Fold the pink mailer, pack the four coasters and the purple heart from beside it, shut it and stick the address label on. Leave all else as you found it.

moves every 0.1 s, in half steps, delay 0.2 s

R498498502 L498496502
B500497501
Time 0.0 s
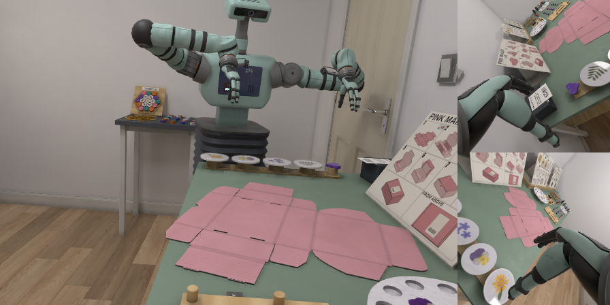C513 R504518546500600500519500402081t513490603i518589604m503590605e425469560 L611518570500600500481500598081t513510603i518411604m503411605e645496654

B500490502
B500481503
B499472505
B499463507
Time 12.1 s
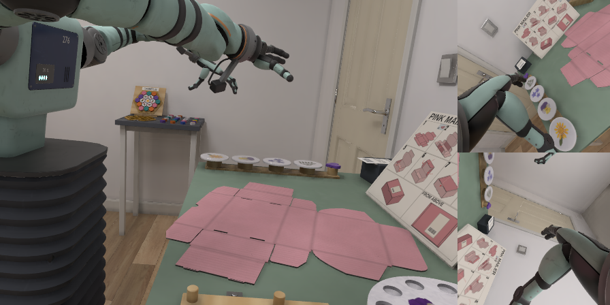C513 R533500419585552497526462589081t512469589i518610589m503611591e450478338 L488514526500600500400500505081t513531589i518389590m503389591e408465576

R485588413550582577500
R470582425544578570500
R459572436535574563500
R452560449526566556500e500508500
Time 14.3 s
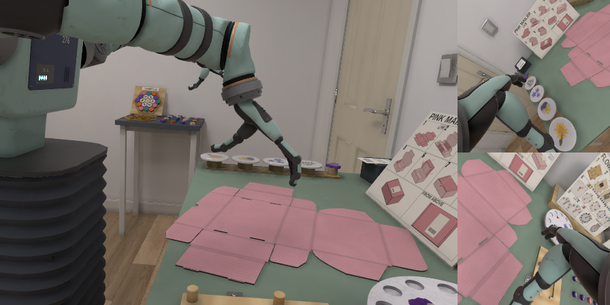C513 R511537387477597507593524471081t512469589i518610589m503611591e449482335 L488514526500600500400500505081t513531589i518389590m503389591e409467576

R514528495500502500500t500511508i500488509m500488509 L576546442500510504500t500489508i500512509m500512509
R514530495t500508506i500489508m500488508 L583550433502510504500t500492505i500513508m500512508
R511530493i500489507m500488507 L583552431502510504500t500495503i500511507m500512507
R509530493t500503502i500488506m500488505 L583552431502510502500t500497502i500512506m500512505
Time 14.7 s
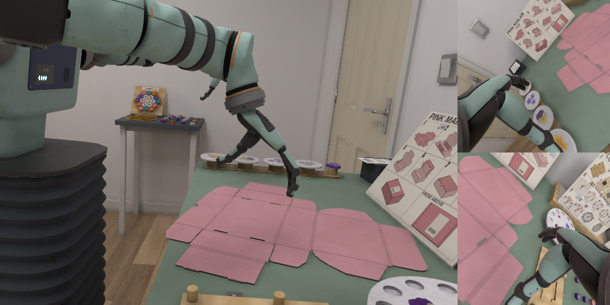C513 R514542387477597507592524470081t513478597i518599598m503600599e450486337 L501523517496600500401496510081t513522597i518401599m503401599e432492571

R508530495502500500500t500504502i500486504m500488503 L583552433502512502500t500496503i500512504m500512503
R508532497t500506503i500489502m500490501 L584554435500512502500t500494504i500510502m500510501
R506532497t500508504m500495500 L584556435500510502500t500492504i500504500m500505500
R502532498t500509504m500497500 L584558435500510502500t500490504i500502500m500503500
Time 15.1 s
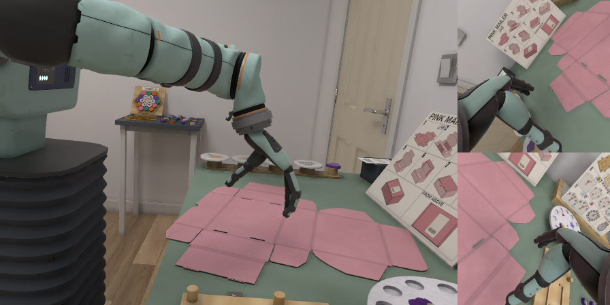C513 R517551385476597508592525470081t513485601i517582605m503584605e451491338 L523536500491600502402491520081t513516601i518418606m503416605e450505554

R502532498t500509502m500500499 L582560437500510500500t500493502
R502534498t500509502i500494501m500496500 L578564440502510500500i500501500
R500534500t500499500i500501500m500499500 L565576451502508500500t500496501
R500532500t500502500i500501500 L545592465500506498500t500496501
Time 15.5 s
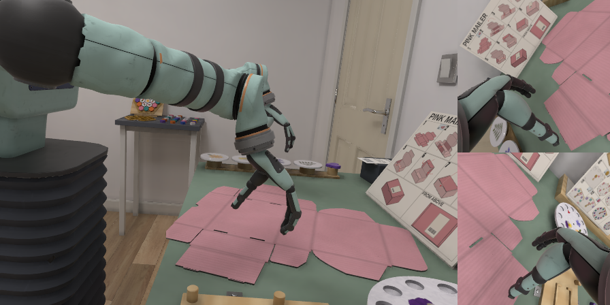C513 R518558385476597508592525470074t513494604i518580605m503581605e451496339 L539549488488599503404488527076t513507604i518419606m503419605e463510532

R498522500t500502500 L522574482i500499500
R498508500 L508532495t500492502i500506501m500504500
Lt500500499i500500499m500500499
L496498502t500496501i500503501m500502500
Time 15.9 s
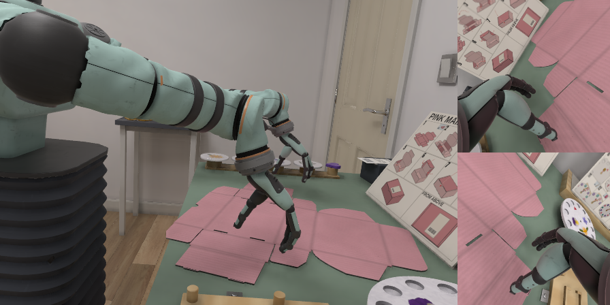C513 R518564385476597508592525470070t513497605i518580606m503580605e451499340 L549565481488599504406487530070t513502605i518420606m503420605e465514520

Lt500484501i500509501m500505500
Lt500502499i500499500m500499500
L498496502t500495500i500504500m500502500
R498496502 L496494502t500511498i500492499m500496500
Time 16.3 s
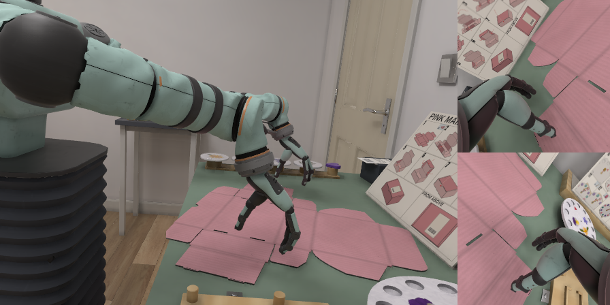C513 R518564385477597508592525470070t513498605i518580605m503580605e451499340 L548565482489599504405488530056t513494607i518426607m504423605e465514520

R498494504 Lt500506498i500495499
hold
hold
L496496500t500501500
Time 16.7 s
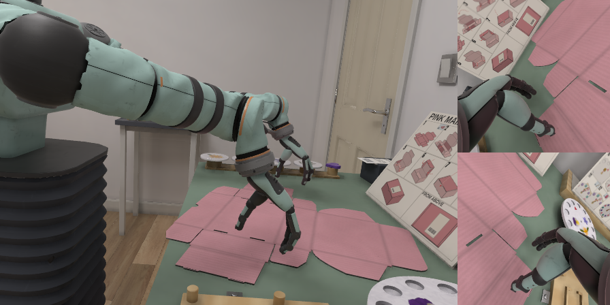C513 R518564385477597508592525470070t513498605i518580605m503580605e451499340 L548565482489599504405488530068t513501605i518420606m503420605e465514521

R498498498 L496496498
R495498492 L495496492 B501502501
R490496483 L494496483 B502505503
R488496477500502500500 L493496475500502500500 B503508505
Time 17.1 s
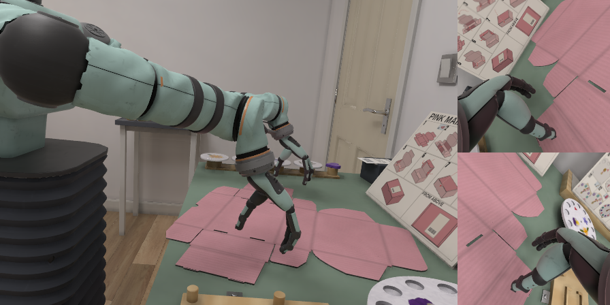C513 R518564384477597508592525471070t513498605i518580605m503580605e451499340 L548565481489599504405488530070t513502605i518420605m503420605e465514521

R485496471 L493496471 B503511506
R485496469498502500500 L492498467500502500500 B503512506
R485496471498504500500 L490498467500504500500 B504512505
R485496473 L491496473 B504510505
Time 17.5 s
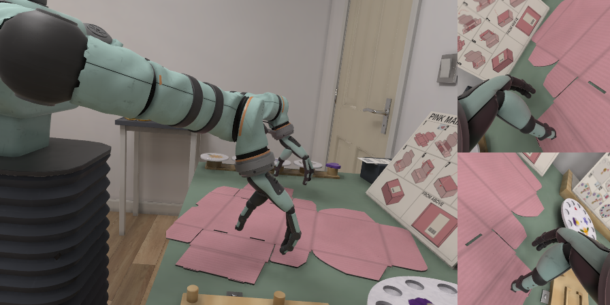C513 R518564385477597508592524471070t513498605i518580605m503580605e451498341 L548565481489599504405488530070t513502605i518420605m503420605e466514523

R490498479 L492496479 B502507504
R493498487 L495496486 B501504502
hold
hold
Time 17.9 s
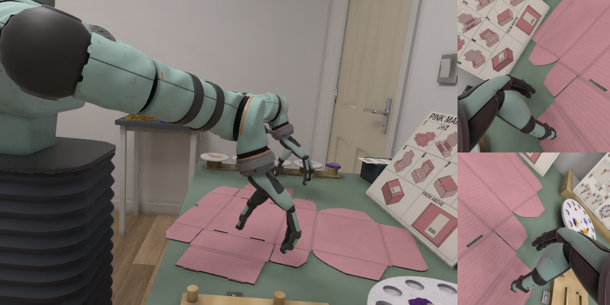C513 R519564385477597507592525471070t513498605i518580605m503580605e450497342 L548565482488599504405488530070t513502605i518420605m503420605e467515525

hold
hold
hold
R493518507503500510500 L490522501500500504500
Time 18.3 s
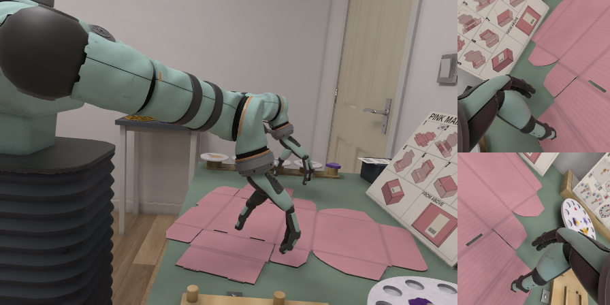C513 R518564385477597507592525471070t513498605i518580605m503580605e450497342 L548565482489599504405488530070t513502605i518420605m503420605e467515524

R487540511506500519500 L484546502501500506500
R489538511505500514500 L486544499500500504500
R493528509 L488530499
R494520505 L490518499
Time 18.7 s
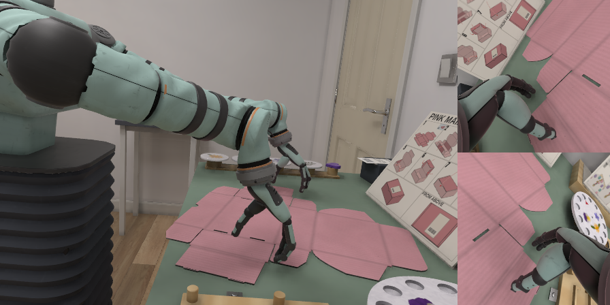C513 R517571387468594510590534472070t513498605i518580605m503580605e452500345 L546573482485599505406485530070t513502605i518420605m503420605e466517523

R494512505 L492512501
L494512501
R496512502500500504500i501500500
hold
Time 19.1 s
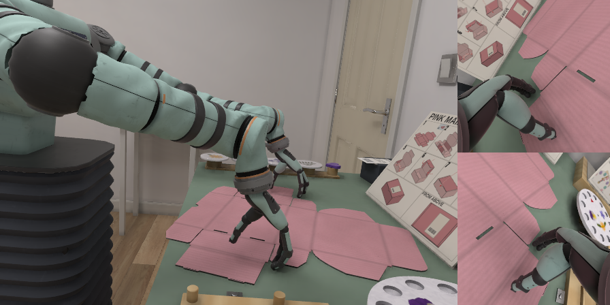C513 R516573387469595510590532471070t513498605i517581605m503580605e452502345 L545575481487599504405486530071t513502605i518419605m503418604e466519522

hold
R490506505m500501500 L488504501m501502502
R483500510 L480500502
R481500512500498504500i502498501 L477498506501500506500m502504502
R481500512500496504500 L469500513501498508500
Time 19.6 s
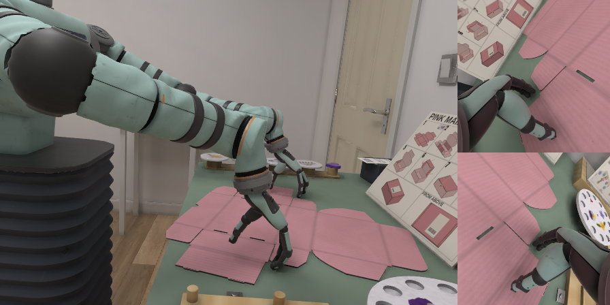C513 R515573388469595510590532471071t513498605i517583605m503580605e452501345 L544575481487599504405487530071t513502605i518419605m503417605e465520525

R475500515500492504500 L454500521503494508500m501505501
R470500521500488504500i501496501 L439500531503490510500
R466502526500486504500i501495501 L424500538503486512500m500504500
R463502528500484502500 L414498541503484514500
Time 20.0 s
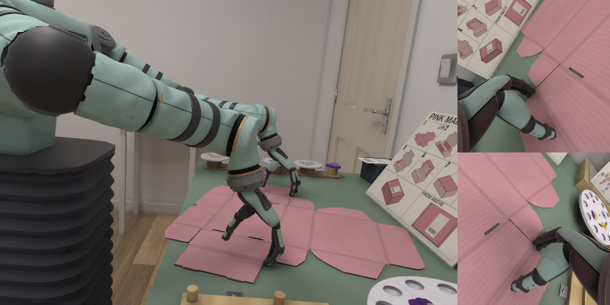C513 R512573390468594509591533475071t513498605i518583605m503581605e451501344 L537574484484599505405484526071t513502605i518419605m505419606e461523534

R461502530500484502500 L412498541501484514500m499503500
R461500532500484504500i500496500 L412498539501484514500e466500560
R461500532500484504500 L411498537501484514500m499501500e466496556
R463500530500484502500 L415496537501484514500m499500500
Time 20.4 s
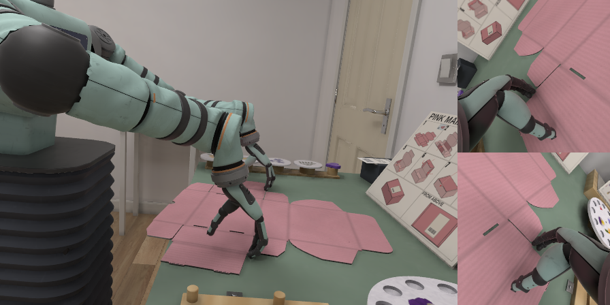C513 R503573397467594504593533487070t513498605i518580606m503581605e450501343 L516573493476597503404476513069t513502605i518419605m504422605e452525549

R467500528500486502500 L425498534501486514500
R470500525500488502500i500501500 L436498527501490512500m500499500
R480500516500492502500 L456498517501492508500m500499500
R491496507502492502500i500502500m501500501 L473494507502498504500m500499500
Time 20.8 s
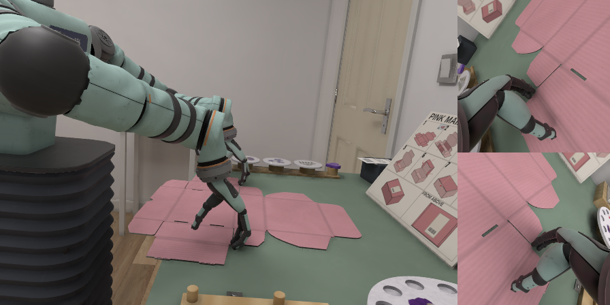C513 R497573402467594501594533495069t513498605i518577605m503581605e449502343 L501573499469595501405469504070t513502605i518419605m503421605e444524559

R511474491506478497500i500502500 L478470486506512495500m500499500
R530452475509460491500 L478446460510528485500m500499500
R537464466513446489500 L467454439515542474500
R536492462517436486500 L456478428519550468500
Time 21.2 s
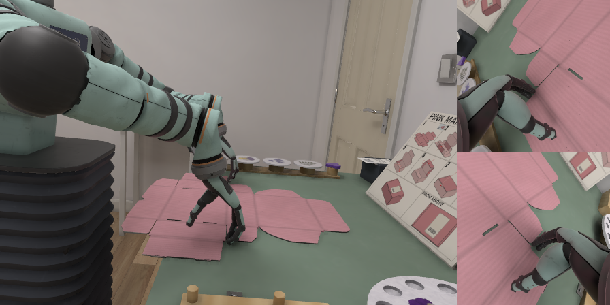C513 R498569402468595499594532509070t513498605i518580605m504581606e447499340 L496569498472596505405471508070t513502605i518419605m503420605e445522560

R538506462518432484500m499500500 L452494425519554466500
R538508464516432482500 L452500425519554468500
R540510464516432482500 L450504427519554466500
R540512464516432482500 L450510429517552466500
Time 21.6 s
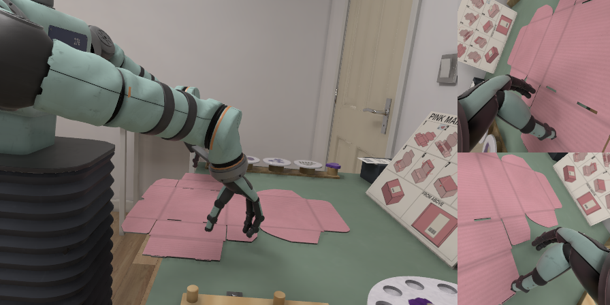C513 R507568394479598498581518556070t513498605i518580605m504581606e443502336 L487565483502597525410491542070t513502605i518419605m503420605e447527553

R538512464516432482500 L455530436515548470500
R533510468514436482500 L465546449514540476500
R518506482509460487500 L479532472507522487500
R506500495
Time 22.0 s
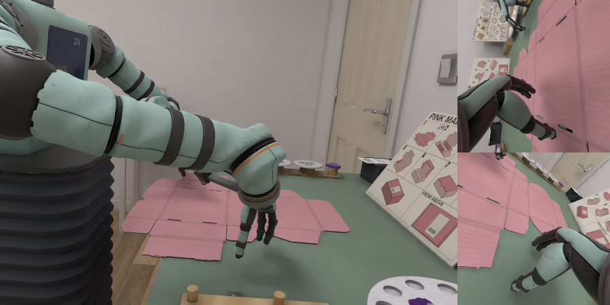C513 R517571386491600504543500590070t513498605i518580605m503581606e446511343 L479569468535588531431503572070t513502605i518419605m503420605e447533545

hold
R496496502500500500500 L496498502500500500500
L498498502
hold
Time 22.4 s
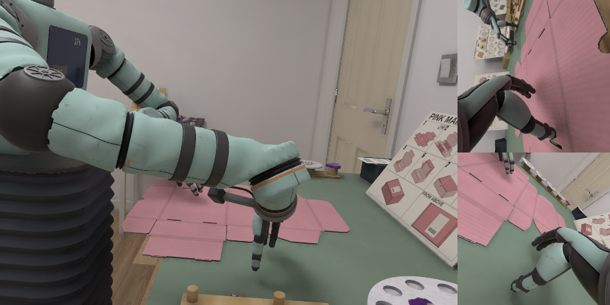C513 R519571384495600506532496595070t513498605i518580605m503581606e447512344 L478572465540587530436504576070t513502605i518419605m503420605e447534545

hold
hold
hold
R496496504
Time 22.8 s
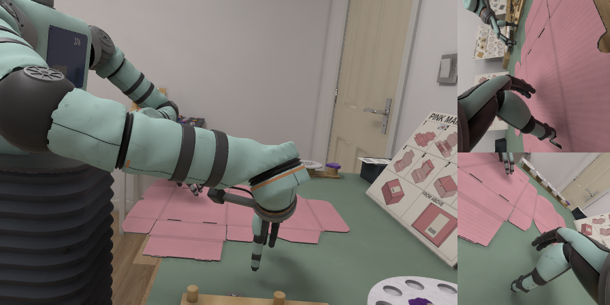C513 R519571384495600506532496595070t513498605i518580605m503581606e447512344 L478572466540587530436503576070t513502605i518419605m503420605e447534545

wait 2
R498496500
hold
Rt500487497i500508499m500514499
Rt501480493i501518494m501519496
Rt502480493i502518494m501519496
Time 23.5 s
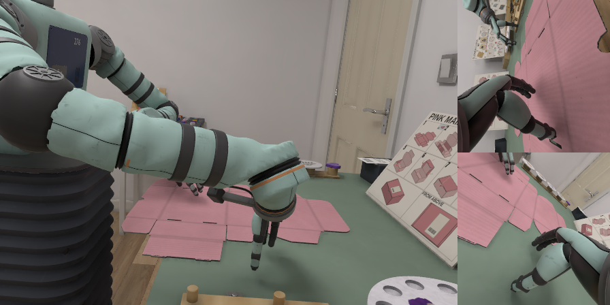C513 R519571384495600506532496595070t513498605i518580605m503581606e447512344 L478572466540587530436503576070t513502605i518419605m503420605e447534545

Rt501486493i502513494m501518493
Ri502512493m500517492
Ri501507495m500515492
Rt500498499m500510495
